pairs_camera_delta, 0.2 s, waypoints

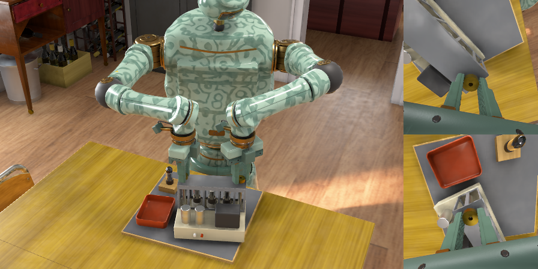R -51 116 1460, 0 84 54, 31 -51 80, 23. L 111 123 1447, 1 85 53, 89 -25 39, 23. Base. Camera 1042, 0 -85 -53

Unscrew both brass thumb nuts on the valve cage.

R: position x=+0 y=+0 z=+1 rotation rx=+0.1 ry=-36.4 rz=-22.9 grip=-9 | L: position x=+0 y=+0 z=+0 rotation rx=-0.2 ry=-36.7 rz=-23.0 grip=-9 | base forward=+0 left=+0 turn_left=+0.0
